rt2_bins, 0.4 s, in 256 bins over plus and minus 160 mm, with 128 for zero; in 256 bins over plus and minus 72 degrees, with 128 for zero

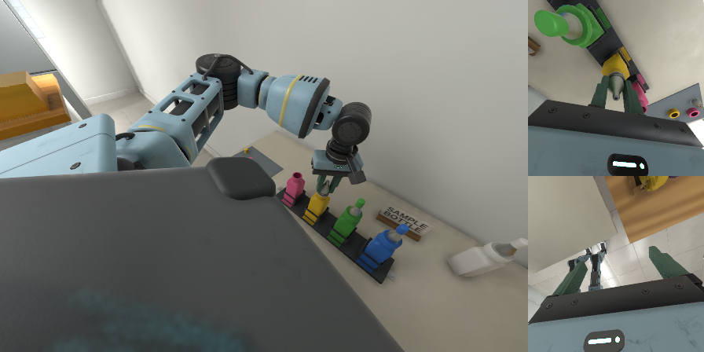R 352 -363 251, 0 -1 -100, 0 -100 1, 110. L 461 256 160, -1 1 -100, -80 60 1, 26. Base. Head 58 47. Camera 133 68 560, 36 59 -73, 85 -52 0

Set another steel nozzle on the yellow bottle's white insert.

0 128 128 128 128 128 128 0 128 128 123 128 128 145 218 128 128 128 128 128
